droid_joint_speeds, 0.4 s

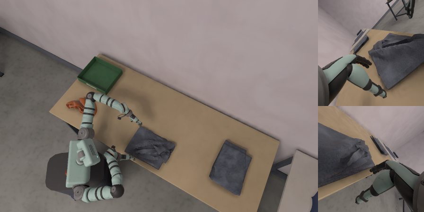R joints 137 38 -87 123 112 -116 160, 464 22 907, 15 -2 -99, 98 -12 15, 75, tips 13 -5 105, 17 81 107, 4 84 105. L joints 137 109 -105 116 124 -55 14, 541 312 947, 11 -8 -99, -83 54 -13, 76, tips 13 5 105, 18 -84 105, 4 -83 106. Torso joints 92. Base. Camera 641 -414 2741, 6 44 -90, 100 -9 2

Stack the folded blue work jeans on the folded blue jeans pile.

[0.01, -0.66, -0.11, -0.52, -0.07, -0.05, 0.22, 0.07, 0.000, 0.000, 0.000, 0.000, 0.000, 0.000, 0.000, 0.000, 0.000, -0.37, -0.21, -0.13, -0.14, 0.38, 0.60, -1.12, 0.06, 0.000, 0.000, 0.000, 0.000, 0.000, 0.000, 0.000, 0.000, 0.000, 0.002, 0.000, 0.000, 0.000]
